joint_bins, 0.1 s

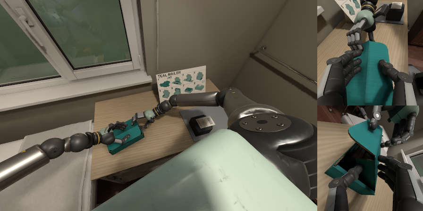R joints 44 50 -80 86 -24 35 65, 499 -85 117, 8 93 -36, 54 26 80, 36, tips 0 -28 145, 23 26 147, 0 26 146, -23 26 147. L joints 66 47 -100 111 -21 0 136, 460 -9 167, 12 -78 -61, -99 -3 -15, 41, tips 0 30 145, 23 -29 147, 0 -29 147, -23 -29 146. Torso joints 840. Base. Head -30 52. Camera 120 -38 779, 53 -31 -79, -50 -87 0

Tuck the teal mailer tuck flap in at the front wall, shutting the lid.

129 132 128 126 126 134 127 71 128 128 128 128 128 128 128 128 128 128 128 128 128 128 128 127 128 128 128 83 128 128 128 128 128 128 128 128 128 128 128 128 128 128 128 128 128 128
